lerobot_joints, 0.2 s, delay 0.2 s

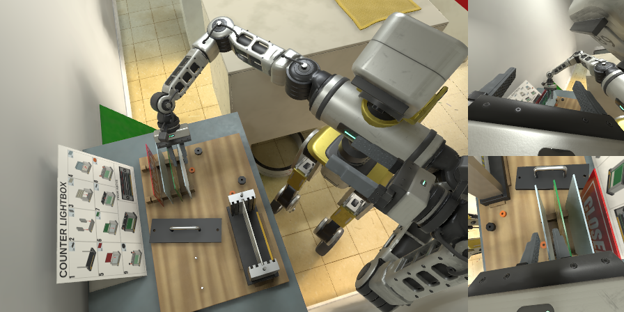R joints 84 90 -99 97 -60 58 -66, 406 -408 975, 29 48 -83, 86 -51 0, 26. L joints 73 2 0 119 92 -92 160, 298 18 1430, 0 -100 -6, -84 3 -53, 110. Torso joints 471. Base. Camera 576 43 1845, -31 -34 -89, -69 72 -3
{"right_j1.pos": 84.4, "right_j2.pos": 90.4, "right_j3.pos": -98.7, "right_j4.pos": 96.9, "right_j5.pos": -60.3, "right_j6.pos": 57.7, "right_j7.pos": -65.5, "right_grip.pos": 23, "left_j1.pos": 73.4, "left_j2.pos": 2.0, "left_j3.pos": -0.5, "left_j4.pos": 119.3, "left_j5.pos": 92.2, "left_j6.pos": -92.0, "left_j7.pos": 160.3, "left_grip.pos": 100, "t1.pos": 470.5, "forward.pos": 0.0, "left.pos": 0.0, "turn_left.pos": 0.0}

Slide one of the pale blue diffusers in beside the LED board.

{"right_j1.pos": 84.4, "right_j2.pos": 90.4, "right_j3.pos": -98.7, "right_j4.pos": 96.9, "right_j5.pos": -60.3, "right_j6.pos": 57.7, "right_j7.pos": -65.5, "right_grip.pos": 0, "left_j1.pos": 73.4, "left_j2.pos": 2.0, "left_j3.pos": -0.5, "left_j4.pos": 119.3, "left_j5.pos": 92.2, "left_j6.pos": -92.0, "left_j7.pos": 160.3, "left_grip.pos": 100, "t1.pos": 470.5, "forward.pos": 0.0, "left.pos": 0.0, "turn_left.pos": 0.0}
